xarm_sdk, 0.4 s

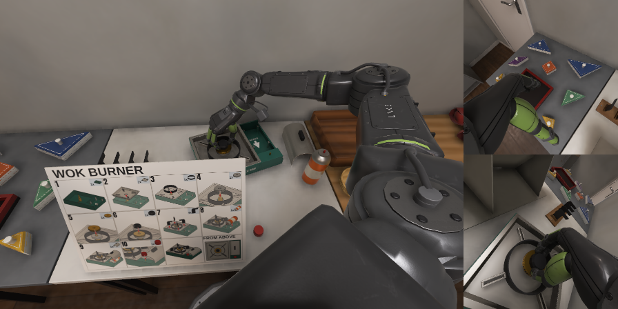R 485 -300 91, 1 -1 -100, 26 97 0, 28, tips 15 25 124, 24 68 125, 6 69 126, -10 42 56, -22 42 51. L 614 330 321, -4 -41 -91, -84 -48 25, 96, tips 15 12 123, 21 -106 124, 4 -106 125, -13 -107 122, -28 -104 102. Base. Head -36 51. Camera 86 -45 614, 51 -37 -78, -59 -81 0
right.set_servo_cartesian([484.9, -300.0, 91.2, -179.8, 0.7, 165.2])
right.set_gripper_position(252)
right.move_thumb(14.7, 24.8, 124.1)
right.move_index(23.8, 67.6, 124.8)
right.move_middle(5.5, 68.8, 125.7)
right.move_ring(-9.9, 42.0, 56.1)
right.move_little(-22.1, 42.1, 50.8)
left.set_servo_cartesian([614.2, 330.1, 321.4, 164.6, -19.2, -55.0])
left.set_gripper_position(850)
left.move_thumb(15.0, 12.0, 123.1)
left.move_index(21.1, -105.7, 124.2)
left.move_middle(4.0, -106.2, 125.3)
left.move_ring(-12.6, -106.9, 121.5)
left.move_little(-28.2, -104.4, 102.2)
base.move(0.0, 0.0, 0.0)
head.move(-35.9, 50.9)

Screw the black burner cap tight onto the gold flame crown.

right.set_servo_cartesian([484.8, -300.1, 93.8, -180.4, 0.5, 131.6])
right.set_gripper_position(117)
right.move_thumb(17.0, 53.6, 114.1)
right.move_index(21.6, 54.7, 120.8)
right.move_middle(5.5, 52.7, 118.7)
right.move_ring(-9.9, 43.5, 55.4)
right.move_little(-21.7, 42.1, 50.7)
left.set_servo_cartesian([614.4, 330.2, 321.1, 164.7, -19.2, -55.0])
left.move_thumb(15.0, 11.9, 123.1)
